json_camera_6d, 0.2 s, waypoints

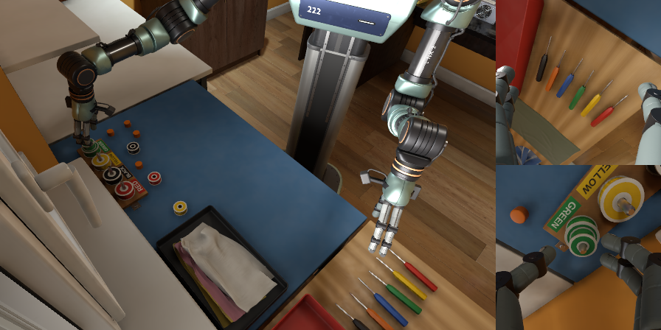R -480 -95 1011, -23 61 76, -3 77 -63, 48, tips 0 -33 146, 12 32 146, -12 32 146. L 301 147 771, -20 86 46, 31 -39 87, 126, tips 0 75 145, 12 -74 147, -12 -74 147. Base. Camera 837, 5 -63 -77
{"right": {"position": [-0.480, -0.095, 1.011], "rotation": [0.973, 0.170, 0.155, -0.034, 0.772, -0.635], "gripper": 0.048, "thumb": [0.000, -0.033, 0.146], "index": [0.012, 0.032, 0.146], "middle": [-0.012, 0.032, 0.146]}, "left": {"position": [0.301, 0.147, 0.771], "rotation": [-0.930, -0.313, 0.190, 0.309, -0.392, 0.866], "gripper": 0.126, "thumb": [0.000, 0.075, 0.145], "index": [0.012, -0.074, 0.147], "middle": [-0.012, -0.074, 0.147]}, "base": [0.000, 0.000, 0.000]}

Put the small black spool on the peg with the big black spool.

{"right": {"position": [-0.468, -0.101, 1.013], "rotation": [0.974, 0.136, 0.181, 0.009, 0.774, -0.633], "gripper": 0.048, "thumb": [0.000, -0.034, 0.146], "index": [0.012, 0.032, 0.146], "middle": [-0.012, 0.032, 0.146]}, "left": {"position": [0.301, 0.147, 0.771], "rotation": [-0.930, -0.314, 0.190, 0.309, -0.392, 0.867], "gripper": 0.126, "thumb": [0.000, 0.075, 0.145], "index": [0.012, -0.073, 0.146], "middle": [-0.012, -0.074, 0.147]}, "base": [0.000, 0.000, 0.000]}
